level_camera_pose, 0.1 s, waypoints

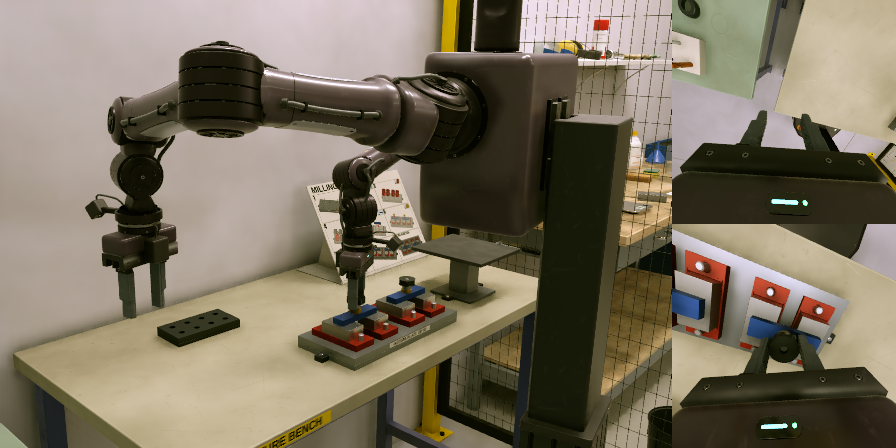R 53 542 1432, 0 100 0, -32 0 -95, 40. L -295 392 1006, 0 100 0, 53 0 85, 48. Base. Camera 1500, 0 25 97, 100 -1 0
R513636608500600500468500405040 L426598502500600500553500585048 B500500500

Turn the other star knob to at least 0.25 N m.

R513636608500600500414500449030 L426598502500600500553501585048
